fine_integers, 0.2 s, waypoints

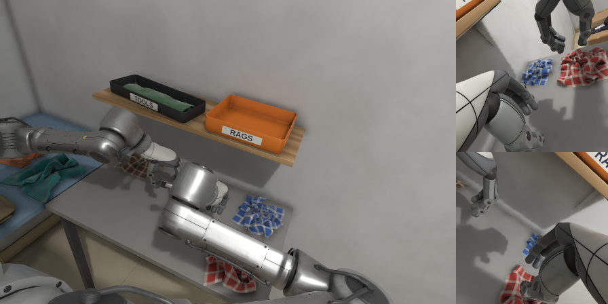R 517 -176 201, 2 0 -100, 100 -6 2, 30, tips 15 28 134, 24 74 135, 7 74 135, -12 74 131. L 567 -8 191, 1 -1 -100, -63 78 -2, 36, tips 14 -25 134, 25 -77 135, 6 -77 135, -11 -77 131. Base. Camera 62 -352 752, 78 25 -57, 38 -91 13
51668,-17610,20113,22780,21434,292,2956,1486,2786,13382,2437,7367,13529,683,7356,13496,-1159,7444,13135,56730,-790,19062,-10389,29561,-275,3595,1437,-2473,13362,2486,-7689,13539,627,-7688,13517,-1137,-7748,13139,0,0,0

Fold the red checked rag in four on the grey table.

50246,-19316,16603,22801,21332,273,2959,1452,2704,13424,2415,7448,13528,658,7334,13497,-1161,7439,13138,56997,-5367,16094,-8348,30218,-321,3596,1419,-2396,13420,2482,-7647,13544,630,-7646,13567,-1140,-7744,13142,-1,-3,-1
